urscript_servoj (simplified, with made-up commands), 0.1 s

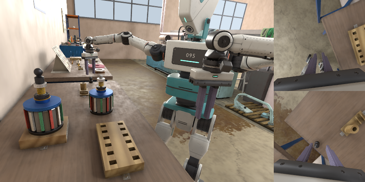R joints 44 111 -69 53 -63 82 35, 134 -797 95, 1 1 -100, 100 -5 1, 58. L joints 108 34 -96 94 -75 93 -85, 476 154 157, 0 0 -100, 59 -80 0, 22. Torso joints 341. Base. Camera 1049 208 419, -81 -48 -33, -53 85 6
right: servoj([0.7624, 1.9436, -1.2130, 0.9170, -1.0937, 1.4247, 0.6054])
right: rq_move(139)
left: servoj([1.8768, 0.6006, -1.6725, 1.6356, -1.3160, 1.6289, -1.4765])
left: rq_move(212)
set_torso([0.341])
set_base([0.000, 0.000, 0.0000])

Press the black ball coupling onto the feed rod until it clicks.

right: servoj([0.7604, 1.9128, -1.2268, 0.8364, -1.0919, 1.4253, 0.5537])
set_base([0.000, 0.000, 0.0003])
